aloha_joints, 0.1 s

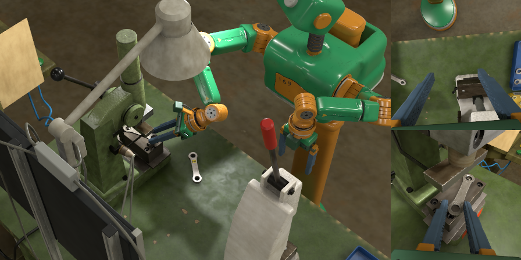R joints 110 23 -123 97 60 -95 -52, 482 -241 1022, 49 -65 -58, -80 -60 -1, 28. L joints 146 38 -120 94 132 -96 47, 335 166 1133, 0 0 -100, 0 100 0, 80. Torso joints 823. Camera 1261 683 2582, -44 -43 -79, -69 73 -1
[2.541, 0.658, -2.099, 1.647, 2.299, -1.672, 0.823, 1.00, 1.916, 0.401, -2.155, 1.700, 1.052, -1.653, -0.909, 0.35, 0.823]

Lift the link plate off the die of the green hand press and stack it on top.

[2.541, 0.658, -2.099, 1.648, 2.299, -1.672, 0.824, 1.00, 1.919, 0.403, -2.154, 1.701, 1.054, -1.655, -0.912, 0.48, 0.823]
